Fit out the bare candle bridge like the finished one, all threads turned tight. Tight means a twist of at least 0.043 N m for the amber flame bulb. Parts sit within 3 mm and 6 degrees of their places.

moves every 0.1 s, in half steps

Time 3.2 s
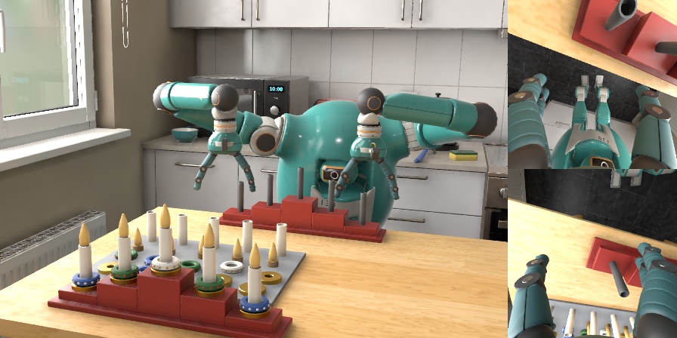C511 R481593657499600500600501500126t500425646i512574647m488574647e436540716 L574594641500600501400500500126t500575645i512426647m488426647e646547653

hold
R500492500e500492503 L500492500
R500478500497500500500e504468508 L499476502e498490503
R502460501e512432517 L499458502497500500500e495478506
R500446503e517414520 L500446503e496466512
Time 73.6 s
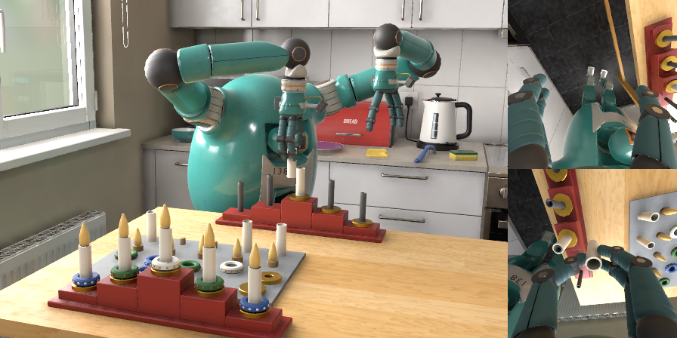C511 R527563617500600500460500409013t500484645i512515646m488514647e451514605 L590554678501600500434500425126t500575645i512426647m488426647e632512737

R607498541e614492491
R596500535e600494500
R583504530e584498505
R554506521
R529514512
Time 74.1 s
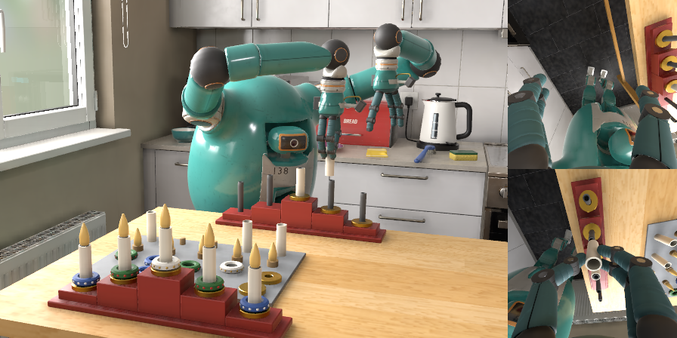C511 R549564625500600500460500409013t500484645i512515646m488514647e476513605 L590553678500600499434500425126t500575645i512426647m488426647e632512737

R512510504
hold
hold
hold
R500502497
R498506496
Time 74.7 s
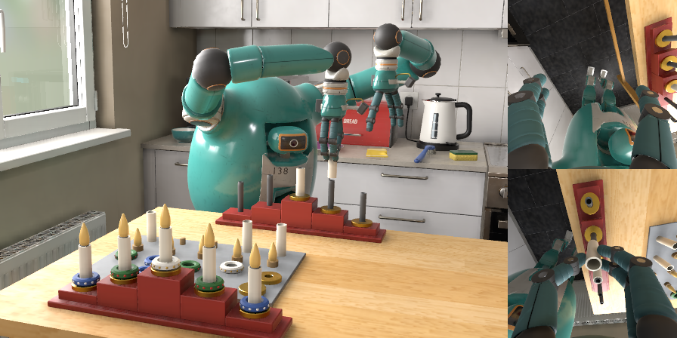C511 R550565625501600500460500409013t500484645i512515646m488514647e478514605 L590553678500600499434500425126t500575645i512426647m488426647e632512737

R498510496
R498514499
R502516501
R502520501
R502530501
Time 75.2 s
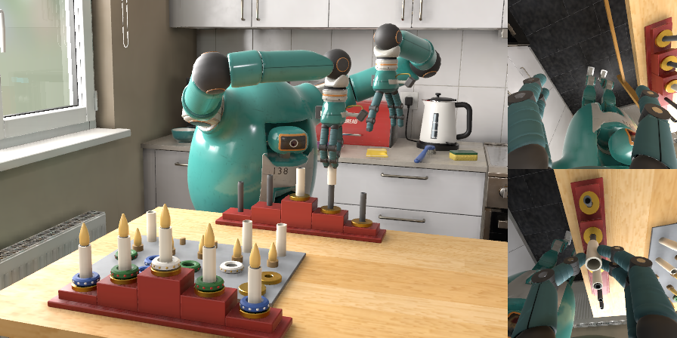C511 R550570625501600500460500409013t500484645i512515646m488514647e477516604 L590553678500600499434500425126t500575645i512426647m488426647e632512737

R500542500
R500550500
R500552500
R500544500
R500530500
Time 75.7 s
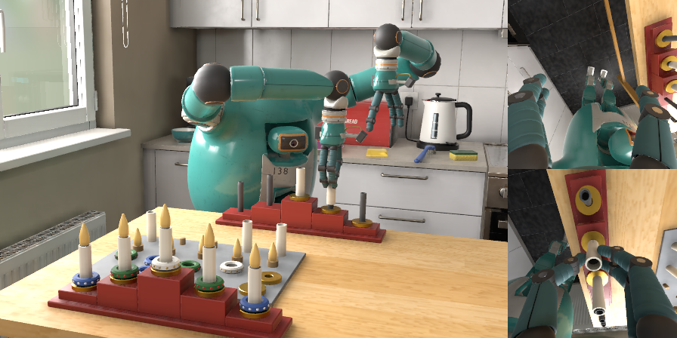C511 R550582625501600500460500408013t500484645i512515646m488514647e478522602 L590554678500600499434500425126t500575645i512426647m488426647e632512737

R500518500
R500510500
hold
R500502500
hold
hold
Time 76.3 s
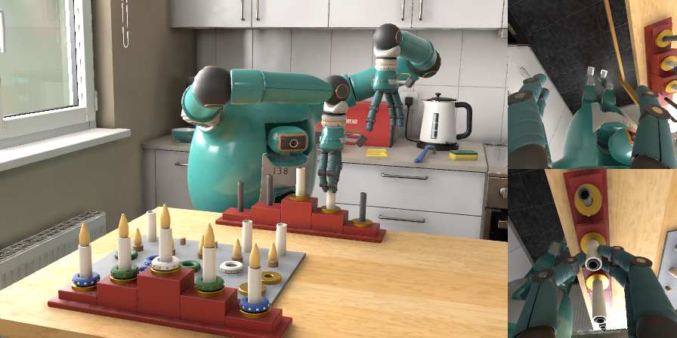C511 R550584625501600500460500408013t500484645i512515646m488514646e478523602 L590553678500600499434500425126t500575645i512426647m488426647e632512737

R500498500t500504499i500497500
R500492500t500501500i500499500m500499500
R500478500t500499500i500501500m500501500
R498462499t500498500i500502500m500502500
R490446497502500501500t500497500i500504500m500504500e488468506
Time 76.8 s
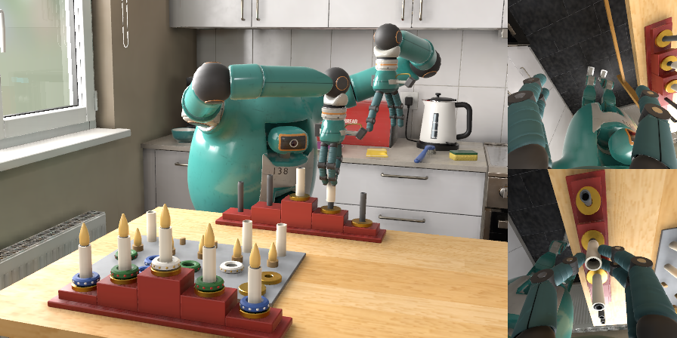C511 R549578625501600500460500408017t500482645i512516647m488515647e478521602 L590553678500600499434500425126t500575645i512426647m488426647e632512737

R473438492t500496500i500505500m500505500
R444446485t500489500i500511500m500512500
R416456479t500489500
R396474475t500493500
R388488473499500502500t500498500
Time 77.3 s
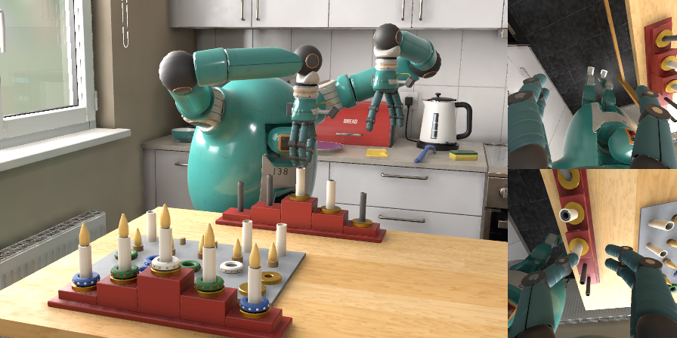C511 R529567620501600500460501409040t500470646i512527647m488527647e459515603 L590553678500600499434500425126t500575645i512426647m488426647e632512737

R386496472e379496524
R386500472
R385502473
R383506472
R386504472
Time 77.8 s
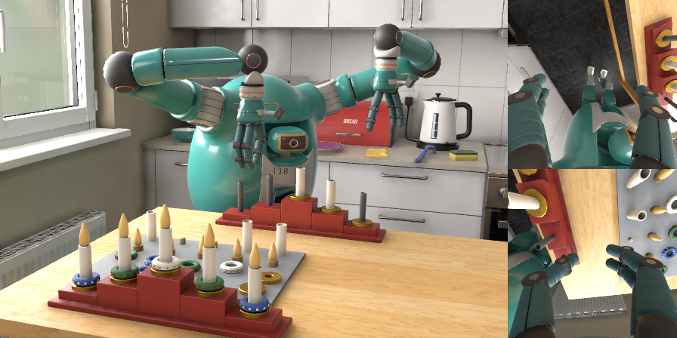C511 R497567612500600500460500408040t500471646i512528647m488528647e425516614 L590554678500600499434500425126t500575645i512426647m488426647e632512737

R388506473
R388512473
R387514470
R387518470
R389524471e443506582
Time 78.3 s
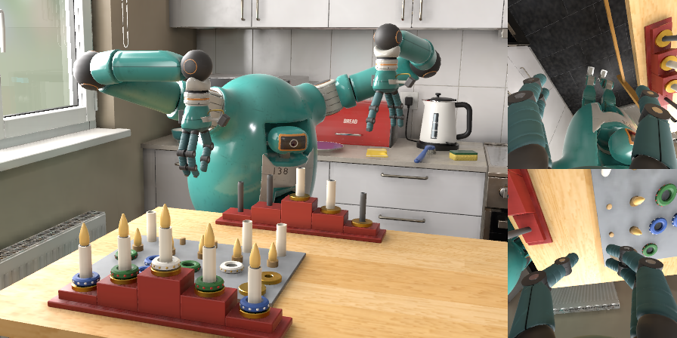C511 R468571605500600500460500409040t500471646i512528647m488528647e401517637 L590553678500600499434500425126t500575645i512426647m488426647e632512737

R392534474e455508576
R401542475e467504568
R417554480e478502549
R439558484
R466552492
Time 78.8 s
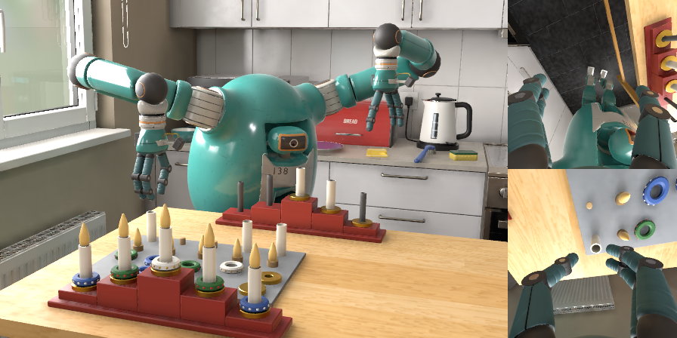C511 R443585599500600500460500409040t500471646i512528647m488528647e392518653 L590553678500600499434500425126t500575645i512426647m488426647e632512737

R488540496
R498522499
hold
hold
hold
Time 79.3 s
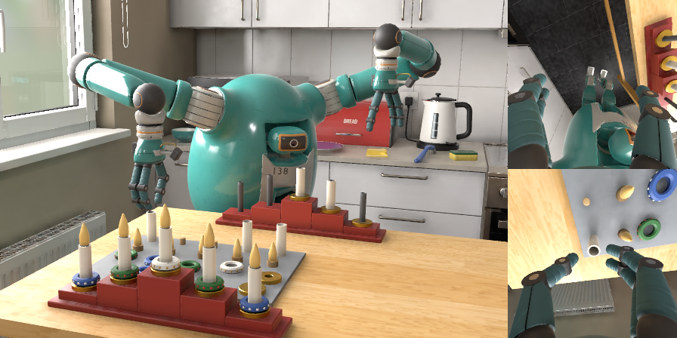C511 R442589598500600500460500408040t500471646i512528647m488528647e393517653 L590553678500600499434500425126t500575645i512426647m488426647e632512737

R500508500t500506500i500494500m500495500
R501520498
R501528498m500495500
R501532498t500506500i500494500m500495500
R500530500t500505500i500494500m500495500
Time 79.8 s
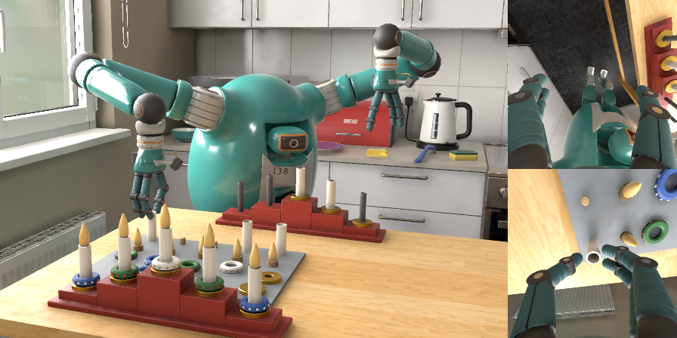C511 R442595598500600500460500408026t500478646i512521647m488522647e393517651 L590553678500600499434500425126t500575645i512426647m488426647e632512737

R500524500t500506500i500494500m500495500
R500516500t500506500i500494500m500495500
R500510500t500505500i500494500m500495500
Rt500506500i500494500m500495500
Rt500501500i500499500m500499500
Rt500504498i500497498m500497499
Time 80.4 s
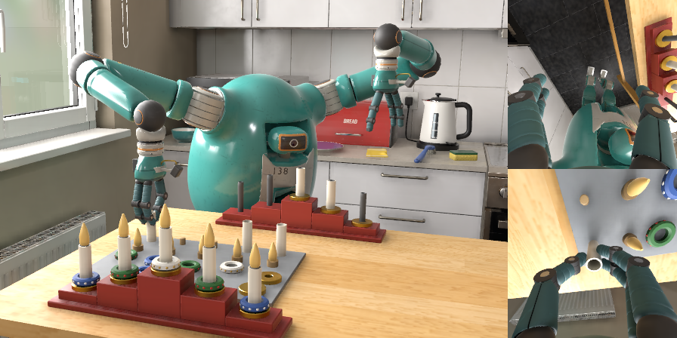C511 R442599598500600500460500408014t500484646i512514648m488516647e394517650 L590553678500600499434500425126t500575645i512426647m488426647e632512737

Rt500506497i500496498m500496498
hold
Rt500507498i500495499m500495499
R500498500m500495499
R500486500i500495498
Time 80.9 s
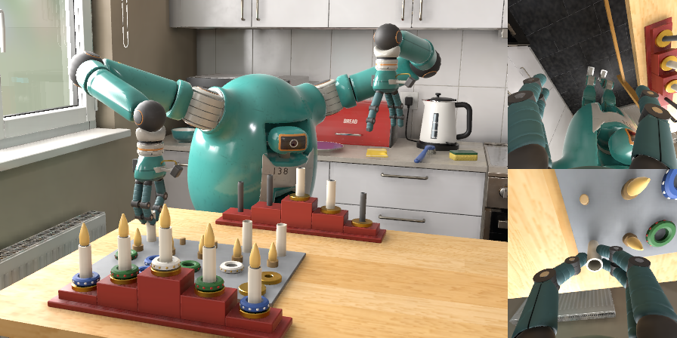C511 R442599598500600500460500408013t500485646i512514647m488516647e394517650 L590553678500600499434500425126t500575645i512426647m488426647e632512737

R503470500t500506498m500494498
R507450500e494506511
R516434502501500498500e496508505
R538430506
R563434510
